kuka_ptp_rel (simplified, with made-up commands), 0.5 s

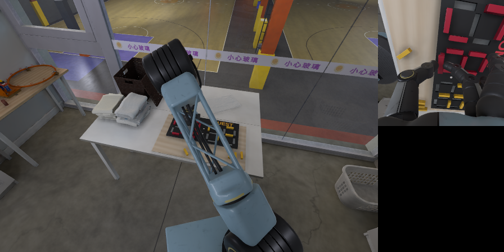R joints -24 52 -29 98 36 40 -4, 753 40 85, 0 -1 -100, 94 -35 0, 9, tips 0 -18 176, 30 111 167, 0 15 179, -30 114 166. Torso joints 423. Camera 19 188 928, 67 -13 -73, -19 -98 0

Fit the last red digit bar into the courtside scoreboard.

PTP_REL {A1 -0.53, A2 9.00, A3 -1.44, A4 -18.36, A5 -0.33, A6 9.40, A7 10.79}
GRIP(0.0)
